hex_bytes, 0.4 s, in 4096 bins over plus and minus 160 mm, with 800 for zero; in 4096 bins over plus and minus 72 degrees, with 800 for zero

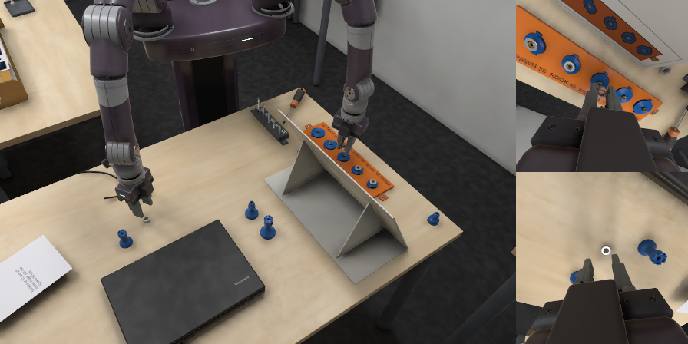R -319 892 666, 0 100 0, -37 0 -93, 36. L 279 879 898, 0 100 1, -82 -1 57, 19. Base. Camera 942, 0 75 67, 100 0 0

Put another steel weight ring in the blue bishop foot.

8008008008008008009DF80C7F781C800800800FF8800800800
